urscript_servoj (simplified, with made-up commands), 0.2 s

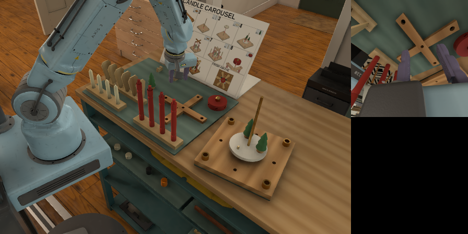R joints 31 36 40 119 -39 41 -59, 494 12 122, -1 10 -99, 97 -25 -4, 44. Torso joints 587. Base. Camera -30 -710 710, 45 61 -65, 81 -59 1
servoj([0.5441, 0.6280, 0.6976, 2.0765, -0.6851, 0.7220, -1.0283])
rq_move(100)
set_torso([0.587])
set_base([0.000, 0.000, 0.0000])

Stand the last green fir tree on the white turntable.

servoj([0.4636, 0.6296, 0.7242, 2.1182, -0.6809, 0.6463, -0.9792])
